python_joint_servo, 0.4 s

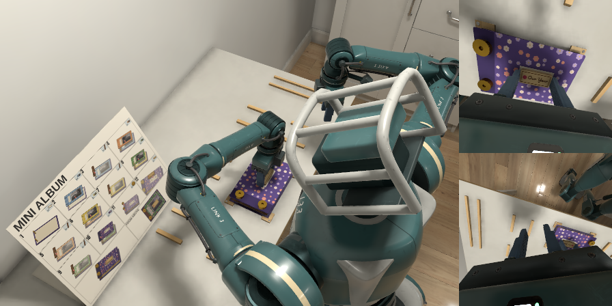R joints 95 80 -77 126 -79 104 1, 330 -328 182, 0 0 -100, -73 68 0, 33. L joints 91 -8 -102 83 -87 78 -72, 368 -128 40, 0 0 -100, 30 -96 0, 59. Torso joints 329. Base. Camera -154 524 1149, 46 -44 -77, -70 -71 0
right.servo_j([1.653, 1.397, -1.344, 2.208, -1.372, 1.810, 0.012])
right.gripper.move(0.033)
left.servo_j([1.595, -0.143, -1.776, 1.454, -1.525, 1.370, -1.251])
left.gripper.move(0.059)
torso.move(0.329)
base.move(0.000, 0.000, 0.000)

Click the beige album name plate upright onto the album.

right.servo_j([1.656, 1.396, -1.341, 2.207, -1.369, 1.814, 0.013])
left.servo_j([1.603, -0.141, -1.770, 1.461, -1.518, 1.377, -1.249])
left.gripper.move(0.049)
torso.move(0.328)
